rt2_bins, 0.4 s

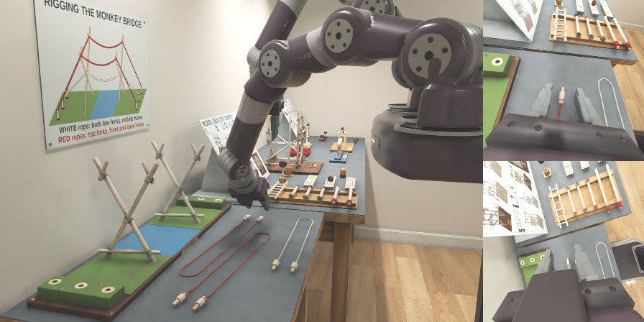R 438 -306 249, 4 -46 -89, -99 11 -10, 42. L 441 -223 57, -10 -75 -65, -99 12 0, 43. Base. Camera 180 892 395, 26 -95 -19, -96 -27 0

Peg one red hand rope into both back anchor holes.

0 127 124 126 129 146 126 141 127 125 124 128 128 128 138 128 128 128
